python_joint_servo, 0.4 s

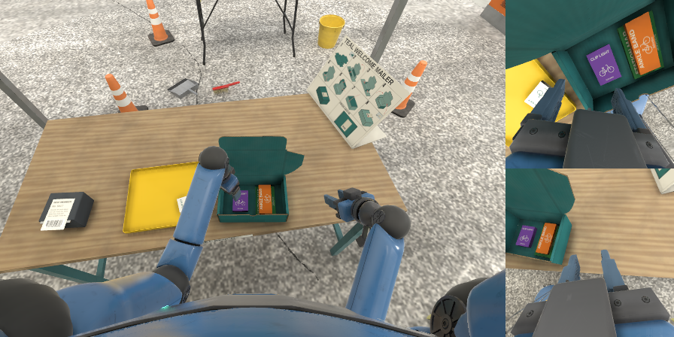R joints 23 -18 130 28 -79 -40, 434 -252 993, 63 23 -74, 34 -94 0, 38. L joints -16 9 98 1 -100 -20, 500 90 919, 12 -6 -99, -59 -81 -3, 80. Torso joints 768. Base. Head 0 57. Camera 99 1 1681, 54 0 -84, 0 -100 0
right.servo_j([0.395, -0.318, 2.265, 0.484, -1.380, -0.699])
right.gripper.move(0.038)
left.servo_j([-0.281, 0.159, 1.717, 0.022, -1.740, -0.349])
left.gripper.move(0.080)
torso.move(0.768)
base.move(0.000, 0.000, 0.000)
head.move(-0.001, 1.002)

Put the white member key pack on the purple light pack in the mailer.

right.servo_j([0.393, -0.318, 2.265, 0.482, -1.379, -0.697])
left.servo_j([-0.020, 0.142, 1.648, 0.030, -1.751, -1.063])
